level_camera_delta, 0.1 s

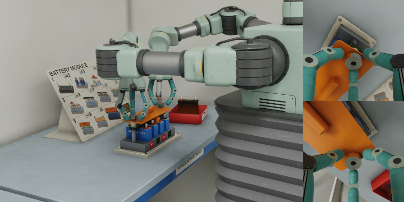R 27 396 1634, 0 100 0, 16 0 99, 37, tips 0 -27 146, 23 13 147, -23 14 146. L -71 397 1461, 0 100 0, -82 0 -57, 37, tips 0 27 147, 23 -14 146, -23 -14 146. Base. Camera 1392, -1 23 97, 100 2 0

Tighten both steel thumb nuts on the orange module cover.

R500500500500436500499t500501500i500500500m500500500 L500499500499436500500t500500500i500501500m500500500 B500500500
